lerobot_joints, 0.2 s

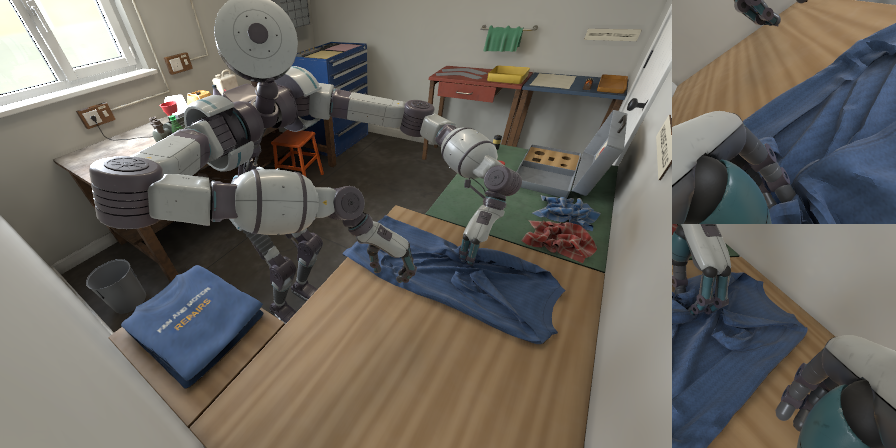R joints 142 53 -123 116 62 -47 61, 735 -193 130, 0 0 -100, 97 26 0, 46, tips 21 24 153, 30 91 154, 6 91 154. L joints 109 29 -87 62 116 -64 -65, 877 91 32, 0 0 -100, -3 100 0, 28, tips 21 -33 153, 30 -81 155, 6 -81 155. Torso joints 395. Base. Camera 1018 -730 797, -51 59 -63, 80 60 -8
{"right_j1.pos": 142.3, "right_j2.pos": 53.4, "right_j3.pos": -123.2, "right_j4.pos": 115.6, "right_j5.pos": 61.8, "right_j6.pos": -47.0, "right_j7.pos": 60.8, "right_grip.pos": 39, "right_thumb_x.pos": 21.3, "right_thumb_y.pos": 24.5, "right_thumb_z.pos": 153.3, "right_index_x.pos": 29.5, "right_index_y.pos": 91.2, "right_index_z.pos": 154.5, "right_middle_x.pos": 5.7, "right_middle_y.pos": 91.4, "right_middle_z.pos": 154.3, "left_j1.pos": 108.7, "left_j2.pos": 29.2, "left_j3.pos": -86.5, "left_j4.pos": 61.7, "left_j5.pos": 115.7, "left_j6.pos": -64.4, "left_j7.pos": -65.2, "left_grip.pos": 24, "left_thumb_x.pos": 21.0, "left_thumb_y.pos": -32.7, "left_thumb_z.pos": 153.2, "left_index_x.pos": 30.1, "left_index_y.pos": -81.3, "left_index_z.pos": 154.6, "left_middle_x.pos": 6.0, "left_middle_y.pos": -81.2, "left_middle_z.pos": 154.6, "t1.pos": 395.1, "forward.pos": 0.0, "left.pos": 0.0, "turn_left.pos": 0.0}

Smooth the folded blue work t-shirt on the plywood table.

{"right_j1.pos": 142.3, "right_j2.pos": 53.3, "right_j3.pos": -123.2, "right_j4.pos": 115.6, "right_j5.pos": 61.8, "right_j6.pos": -47.0, "right_j7.pos": 60.8, "right_grip.pos": 39, "right_thumb_x.pos": 21.1, "right_thumb_y.pos": 24.6, "right_thumb_z.pos": 153.3, "right_index_x.pos": 29.5, "right_index_y.pos": 91.3, "right_index_z.pos": 154.4, "right_middle_x.pos": 5.7, "right_middle_y.pos": 91.5, "right_middle_z.pos": 154.2, "left_j1.pos": 108.7, "left_j2.pos": 29.2, "left_j3.pos": -86.5, "left_j4.pos": 61.7, "left_j5.pos": 115.7, "left_j6.pos": -64.4, "left_j7.pos": -65.2, "left_grip.pos": 24, "left_thumb_x.pos": 21.0, "left_thumb_y.pos": -33.7, "left_thumb_z.pos": 153.2, "left_index_x.pos": 30.1, "left_index_y.pos": -82.2, "left_index_z.pos": 154.4, "left_middle_x.pos": 6.0, "left_middle_y.pos": -82.1, "left_middle_z.pos": 154.8, "t1.pos": 395.1, "forward.pos": -0.1, "left.pos": 0.0, "turn_left.pos": 0.0}
